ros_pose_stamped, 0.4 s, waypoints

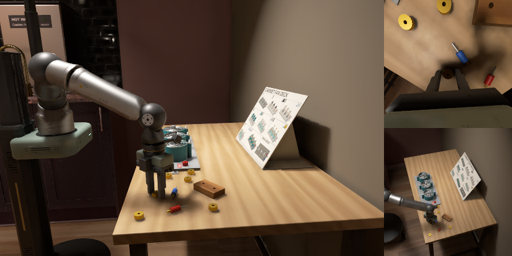R 499 -454 16, 0 0 -100, 71 -70 0, 36. Camera 559 -1179 374, 7 97 -23, 100 -7 -2
pose: {position: {x: 0.4990, y: -0.4544, z: 0.0163}, orientation: {x: 0.923, y: 0.384, z: -0.001, w: 0.000}}
gripper: {position: 0.0358}

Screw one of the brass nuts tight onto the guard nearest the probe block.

pose: {position: {x: 0.4986, y: -0.4547, z: 0.0151}, orientation: {x: 0.923, y: 0.384, z: -0.001, w: 0.001}}
gripper: {position: 0.0000}
